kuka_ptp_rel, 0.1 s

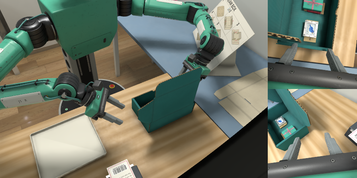R joints 85 57 -77 116 80 -48 12, 623 -147 968, 52 59 -62, 76 -65 2, 60. L joints 83 48 -75 93 107 -84 -54, 617 204 901, -6 -45 -89, -99 15 0, 73. Torso joints 496. Base. Camera 1005 -370 1585, -54 40 -74, 59 81 1

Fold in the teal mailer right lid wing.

R: PTP_REL {A1 -1.02, A2 -0.19, A3 0.61, A4 -1.18, A5 -4.74, A6 1.69, A7 4.28}
L: PTP_REL {A1 -0.44, A2 0.01, A3 -0.07, A4 0.15, A5 -0.30, A6 0.38, A7 -0.05}
